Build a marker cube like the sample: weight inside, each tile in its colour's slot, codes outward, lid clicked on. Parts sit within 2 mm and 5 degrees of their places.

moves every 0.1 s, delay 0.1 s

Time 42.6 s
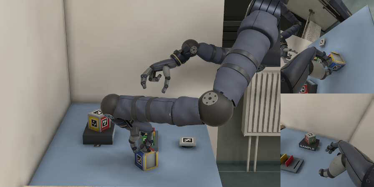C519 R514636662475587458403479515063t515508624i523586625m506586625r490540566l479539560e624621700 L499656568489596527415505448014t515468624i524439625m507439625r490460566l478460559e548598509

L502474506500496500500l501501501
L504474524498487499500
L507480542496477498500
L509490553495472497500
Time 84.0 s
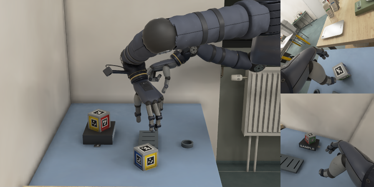C519 R514636662475587458403479515063t515508624i523586625m506586625r490540566l479539560e625621700 L505635571501600498445503583072t515497625i524410625m506410626r490459566l479461559e514555529

done
